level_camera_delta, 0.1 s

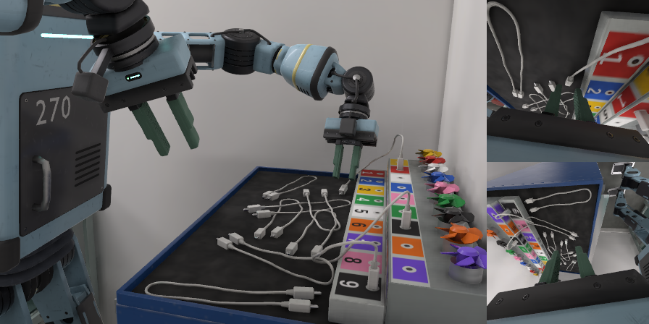R -83 113 568, 32 87 38, -95 27 18, 30. L 223 266 979, -19 88 -43, 90 -2 -44, 24. Base. Camera 310, 0 24 97, 100 0 0

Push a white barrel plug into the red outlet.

R500500500 L501515500512508495500 B500500500
